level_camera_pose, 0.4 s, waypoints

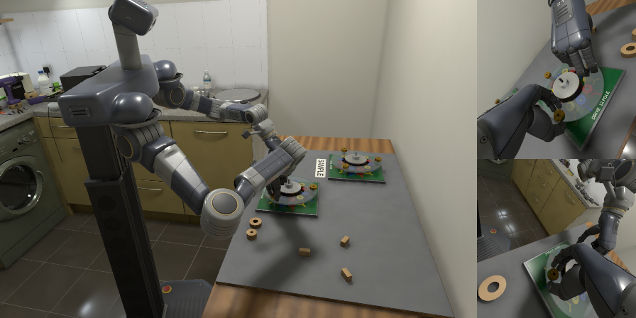R 83 631 959, 0 100 -1, -24 1 97, 28, tips 15 25 124, 24 68 125, 6 68 126, -10 41 62, -21 39 58. L 116 632 1103, -1 100 0, -76 -1 65, 27, tips 15 -26 124, 24 -67 125, 6 -68 125, -10 -40 63, -21 -39 58. Base. Camera 707, -3 45 89, 100 6 0
R521658490500600499476501597028t500500500i500500500m500500500r500500500l500500500 L529658526499600500424499565027t500500500i500500500m500500500r500500500l500500500 B500500500

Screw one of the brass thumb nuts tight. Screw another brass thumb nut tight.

R521658490500600500427500569028i500499500m501500500r500500503l500500501 L529658526500600500402500520027t499500500r500500502l500500501
